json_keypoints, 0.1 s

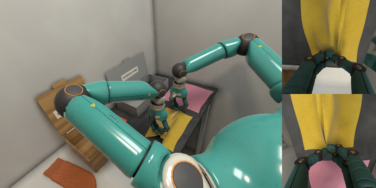R 484 -60 842, 3 -2 -100, 88 47 1, 0, tips 0 -11 143, 12 4 143, -12 -3 145. L 399 115 843, 1 3 -100, -88 -47 -2, 0, tips 0 17 144, 12 3 144, -12 3 144. Base. Camera -17 327 1392, 77 -28 -57, -41 -91 -11
{"right": {"points": [480.8, -58.1, 961.5, 475.1, -65.1, 841.4, 492.7, -55.6, 841.7], "thumb": [0.0, -11.2, 143.1], "index": [11.5, 3.5, 142.9], "middle": [-11.5, -2.5, 145.3]}, "left": {"points": [398.6, 111.8, 963.0, 390.6, 110.8, 842.9, 408.3, 120.1, 843.3], "thumb": [0.0, 16.6, 143.6], "index": [11.5, 2.9, 144.4], "middle": [-11.5, 3.5, 144.5]}, "base": [0.0, 0.0, 0.000]}

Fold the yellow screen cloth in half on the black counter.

{"right": {"points": [474.9, -65.2, 997.6, 467.2, -69.7, 877.5, 484.9, -60.2, 877.7], "thumb": [0.0, -2.3, 139.2], "index": [11.5, 1.0, 142.0], "middle": [-11.5, -11.4, 140.8]}, "left": {"points": [389.1, 109.2, 999.1, 381.6, 105.9, 878.9, 399.2, 115.2, 879.2], "thumb": [0.0, 6.6, 139.6], "index": [11.5, 9.7, 141.1], "middle": [-11.5, 11.4, 140.4]}}
